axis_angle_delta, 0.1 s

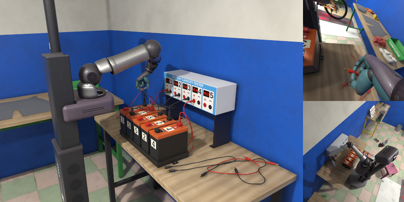R 496 234 1034, 4 -19 -98, -78 61 -15, 0, tips 18 37 105, 19 56 107, 7 45 62, -10 43 56, -22 42 51. Base. Camera -312 -1192 1502, 49 81 -32, 85 -53 -2

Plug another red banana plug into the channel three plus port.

position: -0.1 -0.8 2.9; rotation: -0.11 -0.03 -0.99 20.1; gripper: 0.0; thumb: 0.2 2.1 -1.4; index: 0.5 -2.1 -1.6; middle: 0.0 0.0 0.0; ring: 0.0 -0.1 0.0; little: 0.1 -0.1 0.0
